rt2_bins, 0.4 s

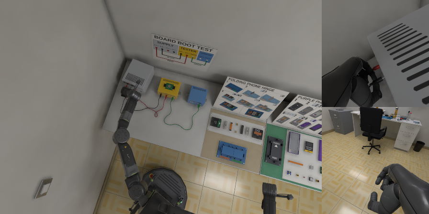R 504 -517 102, 24 -44 -87, -87 -49 1, 10, tips 17 29 106, 18 65 108, 7 44 74, -10 41 66, -22 39 60. L 518 757 30, 23 7 -97, 28 -96 0, 0, tips 19 -36 106, 19 -55 108, 7 -45 62, -10 -43 56, -23 -42 51. Base. Camera 286 246 1416, 20 16 -97, 63 -78 0

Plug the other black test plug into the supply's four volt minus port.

0 128 128 128 128 128 128 229 128 128 128 128 128 128 128 128 128 128 128 128 128 128 128 132 129 128 128 128 128 255 128 127 127 128 129 127 128 128 128 128 128 128 128 128 128 128 128 128
